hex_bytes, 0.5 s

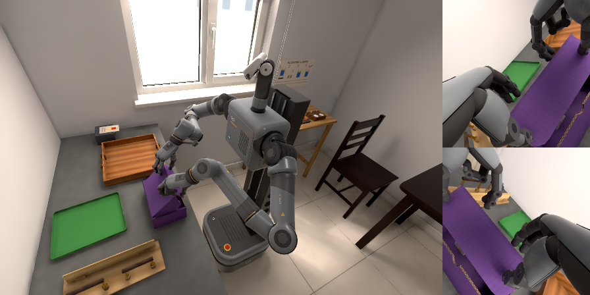R -207 700 682, -11 99 -13, -65 -17 -74, 43, tips 17 19 124, 26 79 125, 6 78 124, -13 41 60. L -147 701 550, -19 98 0, 98 19 3, 59, tips 17 -9 124, 27 -84 125, 6 -84 125, -13 -40 67. Base. Camera 860, 5 62 78, 100 -9 0

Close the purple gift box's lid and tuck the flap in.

82386787F57E8F64C39117FD7F27F58008008008007F08007FF80081D8267A287DA79902B5565F800800800800800800800800800800800800800800800
